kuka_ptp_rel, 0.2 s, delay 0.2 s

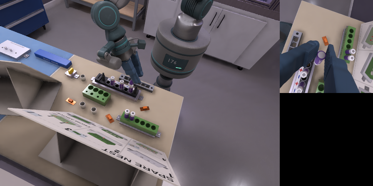R joints 31 37 95 32 65 47, 548 -167 167, 6 52 -85, 100 -10 1, 17. Torso joints 259. Base. Camera 950 -111 605, -61 -5 -79, -26 95 14

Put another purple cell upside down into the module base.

PTP_REL {A1 3.46, A2 3.33, A3 -1.80, A4 2.45, A5 5.30, A6 -3.98}
GRIP(11.2)
